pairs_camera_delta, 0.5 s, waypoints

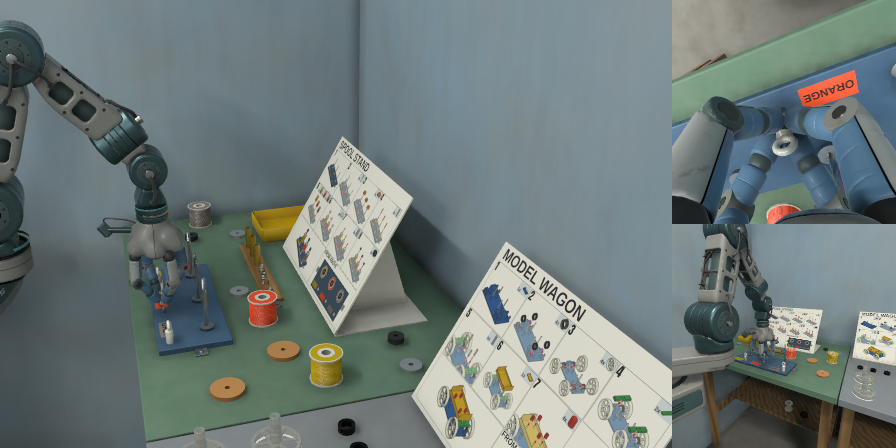R -340 135 1454, 2 92 40, 75 -28 60, 8, tips 0 -13 156, 13 0 157, 0 14 157, -13 0 157. Base. Camera 1544, 0 -92 -39

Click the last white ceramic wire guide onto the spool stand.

position x=+0 y=+9 z=+4 rotation rx=-0.1 ry=-0.3 rz=-0.7 grip=-8 thumb thumb_x=+0 thumb_y=+13 thumb_z=-7 index index_x=-22 index_y=+0 index_z=-13 middle middle_x=+0 middle_y=-20 middle_z=-12 ring ring_x=+22 ring_y=+0 ring_z=-13 | base forward=+0 left=+0 turn_left=+0.0
